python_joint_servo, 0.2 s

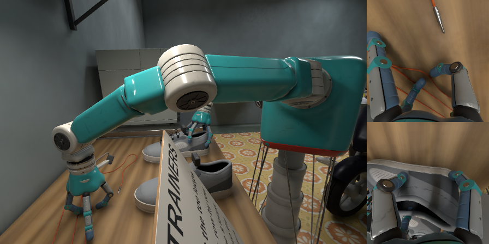R joints 92 8 -83 86 80 -58 -72, 369 172 54, 9 39 -92, -99 16 -3, 91, tips 0 -57 123, 59 0 124, 0 48 123, -54 0 123. L joints 81 72 -114 56 -57 62 -139, 496 590 2, -1 1 -100, -64 -77 0, 16, tips 0 15 111, 97 0 108, 0 -15 111, -96 0 109. Torso joints 459. Base. Camera 100 817 364, 43 -85 -30, -89 -45 -3
right.servo_j([1.603, 0.135, -1.441, 1.494, 1.394, -1.014, -1.263])
right.gripper.move(0.091)
right.move_thumb(0.000, -0.057, 0.123)
right.move_index(0.059, 0.000, 0.124)
right.move_middle(0.000, 0.048, 0.123)
right.move_ring(-0.054, 0.000, 0.123)
left.servo_j([1.415, 1.251, -1.992, 0.979, -0.989, 1.085, -2.434])
left.gripper.move(0.016)
left.move_thumb(0.000, 0.015, 0.111)
left.move_index(0.097, 0.000, 0.108)
left.move_middle(0.000, -0.015, 0.111)
left.move_ring(-0.096, 0.000, 0.109)
torso.move(0.459)
base.move(0.000, 0.000, 0.000)

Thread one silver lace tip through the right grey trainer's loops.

right.servo_j([1.598, 0.135, -1.439, 1.487, 1.401, -1.011, -1.274])
right.gripper.move(0.077)
right.move_thumb(0.000, -0.021, 0.117)
right.move_index(0.010, -0.004, 0.115)
right.move_middle(0.000, 0.002, 0.107)
right.move_ring(-0.006, -0.004, 0.110)
left.servo_j([1.404, 1.244, -1.987, 0.969, -0.985, 1.079, -2.441])
left.move_thumb(0.000, 0.014, 0.111)
